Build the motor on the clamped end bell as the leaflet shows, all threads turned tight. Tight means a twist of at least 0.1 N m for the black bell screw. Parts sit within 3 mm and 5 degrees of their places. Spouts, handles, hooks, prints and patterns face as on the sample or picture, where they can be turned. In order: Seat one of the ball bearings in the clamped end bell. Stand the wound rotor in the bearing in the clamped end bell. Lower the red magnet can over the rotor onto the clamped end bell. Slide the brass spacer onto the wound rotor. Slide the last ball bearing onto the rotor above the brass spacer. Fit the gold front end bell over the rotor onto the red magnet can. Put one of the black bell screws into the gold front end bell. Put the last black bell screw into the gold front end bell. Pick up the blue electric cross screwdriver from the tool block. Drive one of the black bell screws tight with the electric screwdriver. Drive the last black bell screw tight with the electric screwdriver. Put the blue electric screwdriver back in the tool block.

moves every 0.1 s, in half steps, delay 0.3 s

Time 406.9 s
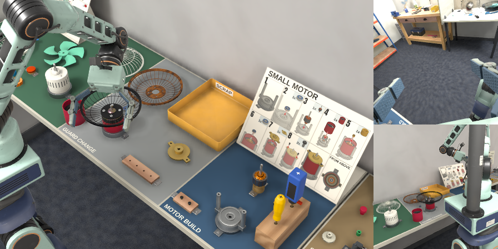C544 R438759512489544411401498511138e406673519

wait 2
R501498502502500499500
R502496506504500495500
R504494512507502493500
R506490515510502490500e483490490
R509486520514502485500e476488487
R510484525515502483500e469486490
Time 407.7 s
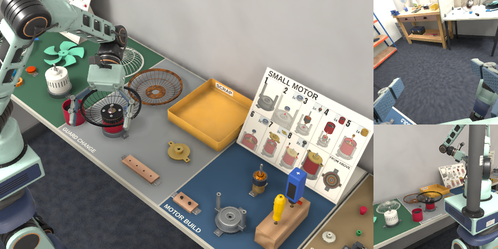C544 R438759513490547412401501511138e404672519

R510478532517502479500e463484492
R511474536518502477500e458482492
R511468541519500475500e452480494
R513464547521500474500e446480499
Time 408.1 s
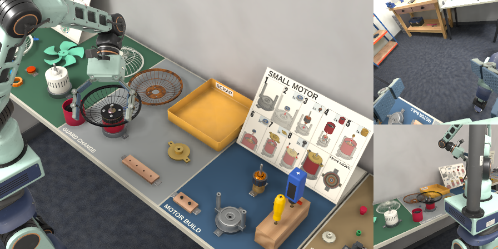C544 R441754520497559419402514514138e398669517

R512460555521500471500e442480504
R512454562522500468500e438482509
R509452569522498468500e434484514
R506452576522496468500e433488522
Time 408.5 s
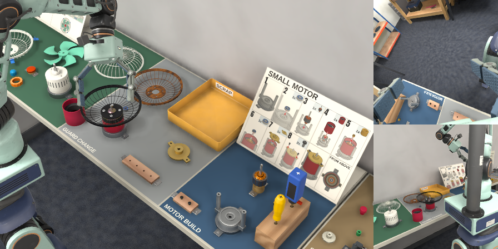C544 R444745531511570429407532517138e387664517

R503452585520494469500e432490532
R500456595517494469500e434494541
R497464604517492469500e438498551
R493474612515490473500e441504558
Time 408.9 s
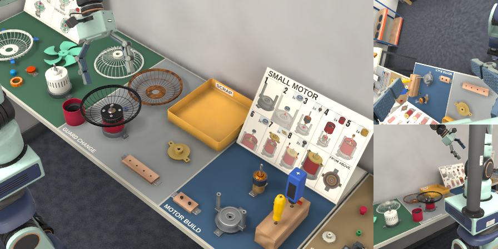C544 R445735549531575441417551521138e372661522

R493488617512490475500e447510571
R491502623511488478500e460514572
R490514619509488484500e471518571
R489526614506490488500e485524576
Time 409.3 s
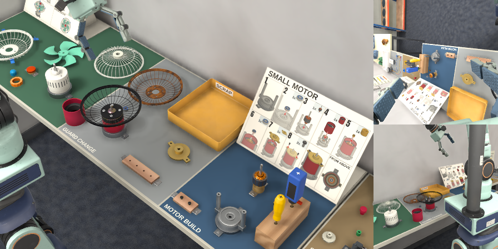C544 R443730573549572451427565522138e359662535

R492538608502490492500e498526574
R494550597499492496500e510528574
R498558584498494501500e522532570
R501568579499496506500e534534567
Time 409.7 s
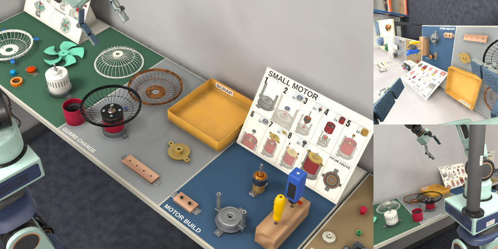C544 R441737597558569457431570518138e355668553

R501576572498496508500e544536560
R500582563501498512500e552536554
R500588556503500515500e560538548
R501590550504502519500e565538540
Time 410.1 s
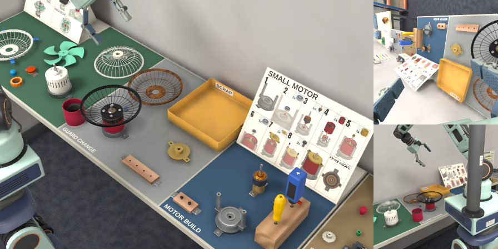C544 R441753614556570456428567515138e362676569

R499590544505504521500e570540534
R499586540509506523500e573538525
R498582536512506524500e575538516
R498572528512508524500e573536508
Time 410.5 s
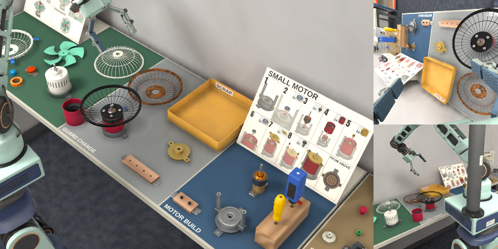C544 R441773625544579457419556519138e376685579

R497564527513510525500e573536503
R498558526514512524500e574534498
R500550522514512524500e569532491
R502540520516512523500e562530488
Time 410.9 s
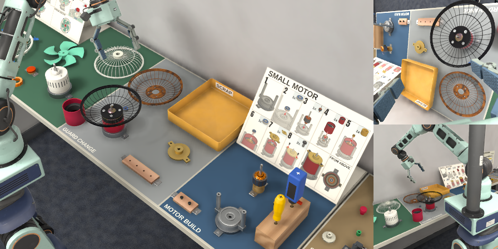C544 R440788632526589461412538529138e392694582

R502530520515512521500e557530485
R503522518514512520500e553528482
R506518515513514518500e550526480
R509514513513512515500e544520482
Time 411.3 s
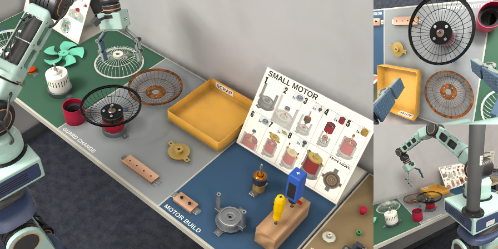C544 R441796636509594468411522539138e406702580

R508510512512510514500e536518482
R507506510510510510500e530516484
R507502507508508509500e524512486
R506500505507506507500e519508489
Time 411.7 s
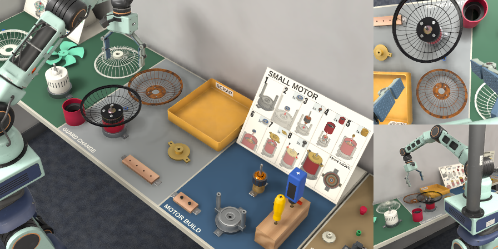C544 R442799639495597477413507549138e415707576

hold
R501500502501502502500
hold
hold
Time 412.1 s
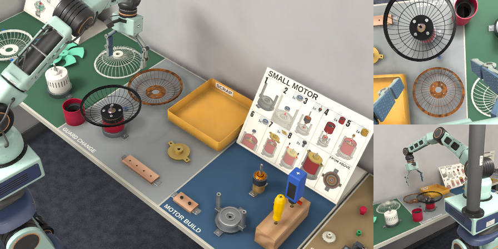C544 R443799640489598482415501553138e419709574

R506514508498498501487
R510528518497498502466
R511544526493498505500
R511550526492498506460
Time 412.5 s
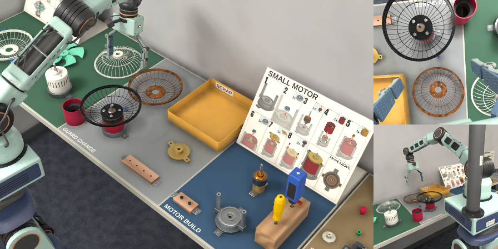C544 R444801641488598481415500553135e419711575

R506554520491496504463
R504554512492496503460
R498552504492496503470
R493552497493496505465
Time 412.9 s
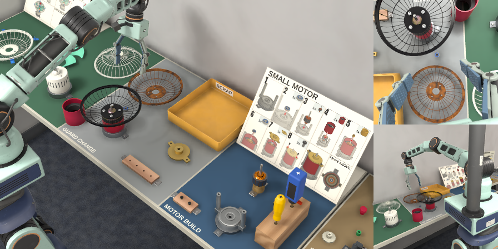C544 R446810646485596476414500551090e418728585

R486554487493496505500
R484554480492498503489
R482562474
R482568474498500501500
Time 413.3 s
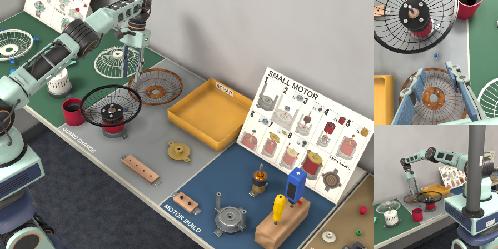C544 R445822645483594470413500549041e416740590

R488556476
R491542484
R495522493
hold
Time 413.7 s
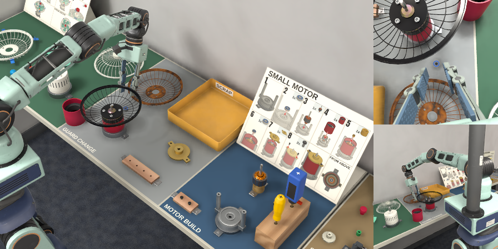C544 R441835640482593468413500549036e419740588

R501500502500500500500
R500498500
R499500498
R498508494
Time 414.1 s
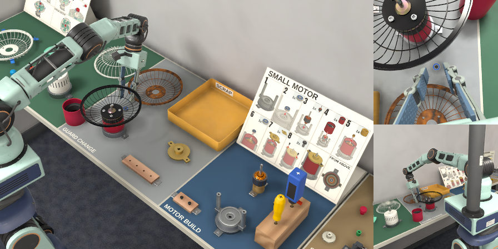C544 R441838639482593468413500549036e419741587

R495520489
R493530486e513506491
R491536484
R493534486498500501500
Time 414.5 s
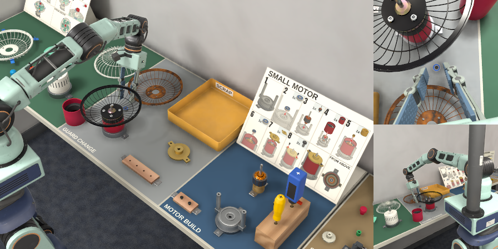C544 R440840638482593468413500549036e420740587

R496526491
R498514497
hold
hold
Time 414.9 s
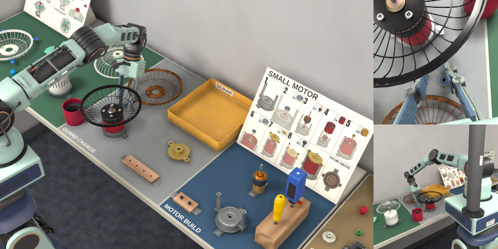C544 R438847635481593467413500549036e422743586

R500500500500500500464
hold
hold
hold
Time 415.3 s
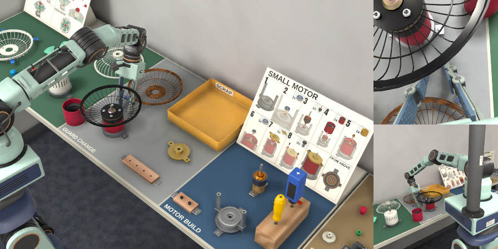C544 R438848635482593467413500549033e422743586

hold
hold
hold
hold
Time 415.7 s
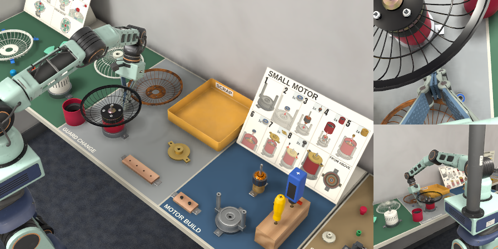C544 R438848635482593467413500549000e422743586

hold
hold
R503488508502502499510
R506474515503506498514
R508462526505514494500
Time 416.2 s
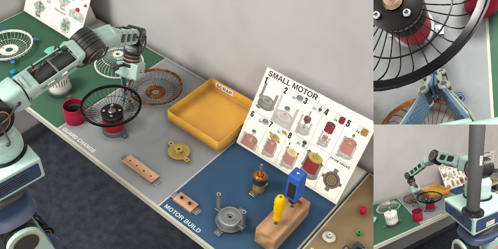C544 R438848635481593467413500549000e422743586

R506458533508522490512
R502464535510532486500
R497476531511540485506
R495484528513542484500
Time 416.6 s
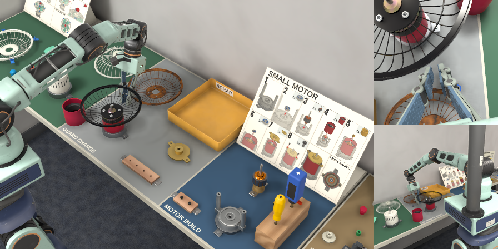C544 R440839641483595474420502560021e421738585

R492490527513542484505
R493494525513540484500
R492496523515540483503
R492496520513538484500
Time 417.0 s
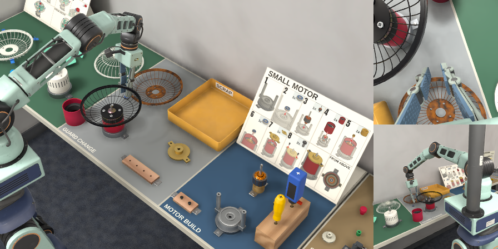C544 R438836647489599487443504582031e420728583

R493498517511532488500
R493500515509524492500
R496500508505518494500
R498500504502510496500
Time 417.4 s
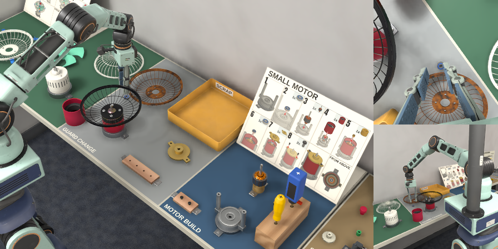C544 R437836651497600497464502593034e416719583

hold
R500500500
hold
R500502500
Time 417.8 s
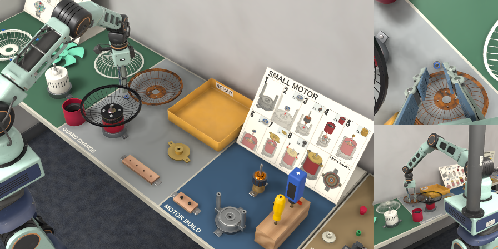C544 R436836652500600500472500596034e415717583

R500512500
R500526500e508518502
R500540500
R501550502
R498546501502500499500
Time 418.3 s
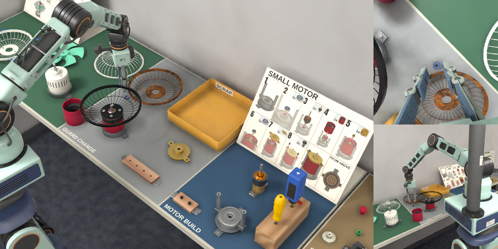C544 R436837652500600500472500596034e415719584

R498532501
R500516500
hold
hold
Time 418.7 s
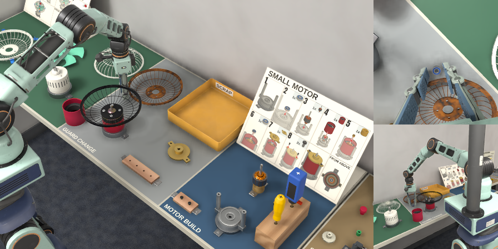C544 R436847652500600500472500596034e416724586

R500500500500500500466
R500500500
hold
hold
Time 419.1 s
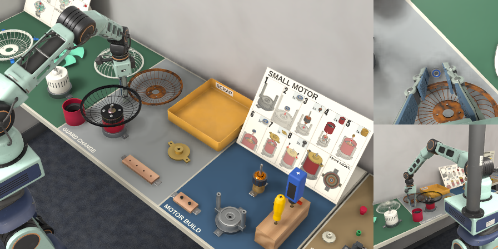C544 R436848652500600500472500596033e416725586

hold
hold
hold
hold
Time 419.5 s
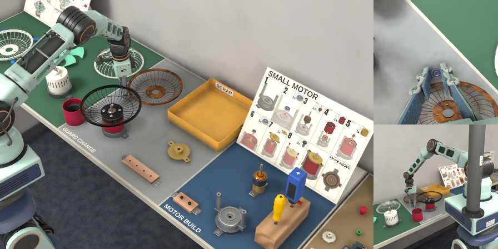C544 R436848652500600500472500596021e416725586

hold
hold
R493486497
R487470495
R485450496
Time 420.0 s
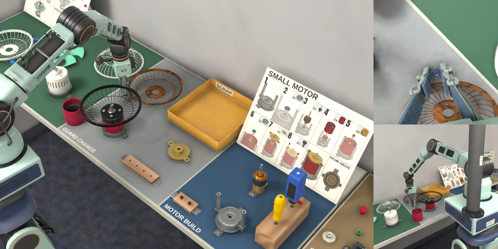C544 R436848652500600500472500596020e416725586

R489434498
R497416499
R507406500
R517400503e499458474
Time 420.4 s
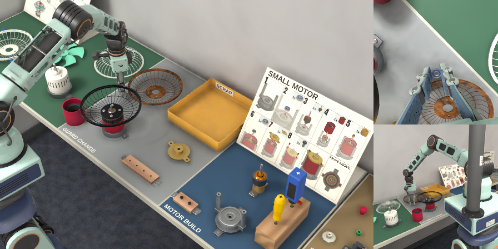C544 R434838652500600501472499596020e414716583

R522404504e501468477
R525412507e500474483
R523422506
R518442505
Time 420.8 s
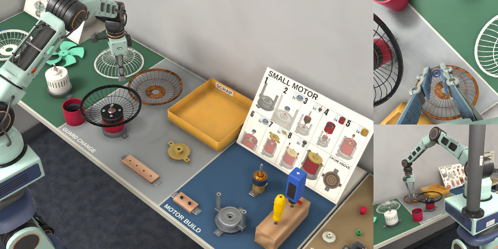C544 R437817652500600500472500596020e413706578

R512462504
R507482503
hold
hold
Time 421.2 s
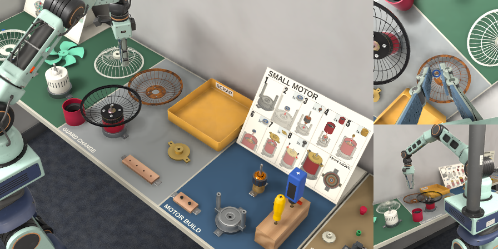C544 R441803653500600500472500596020e413703576

hold
R500500500
B500499500
B501496500
B502492500
B503487500
B504482500
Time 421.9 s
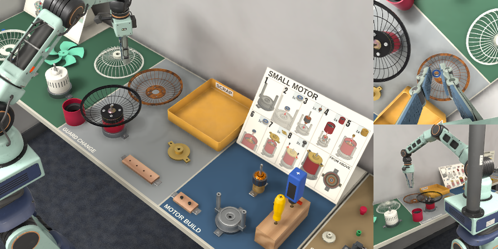C544 R441803653500600500472500596020e413703575

B505479500
B505476500
B506472501
B507469501
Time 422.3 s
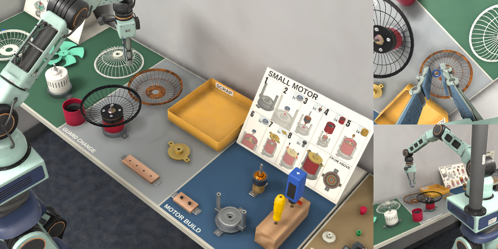C544 R446803649500600500472500596020e419703571

B507467500
B507465500
B508463501
B509462501
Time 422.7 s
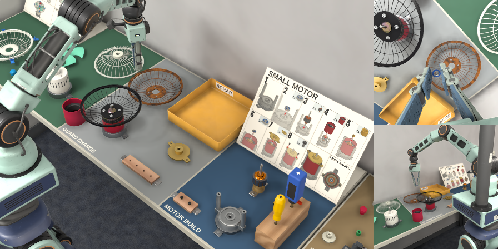C544 R456803642500600500472500596020e429703563

B509462500
B508463500
B508463500
B507464501
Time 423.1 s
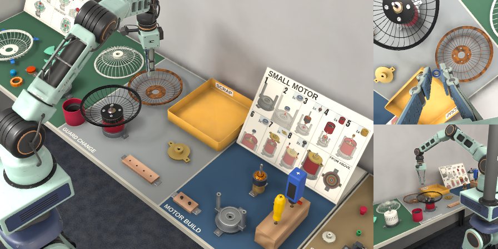C544 R469803632500600500472500596020e443703553

B507466501
B507469500
B507471500
B506474500
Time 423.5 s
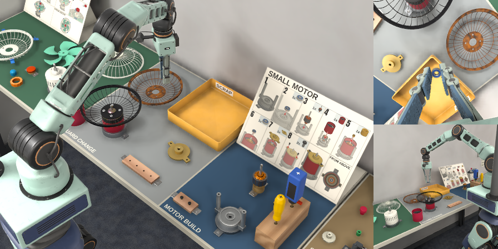C544 R484803621500600500471500596020e456703543

B505477500
B504482500
B503485500
B502489500
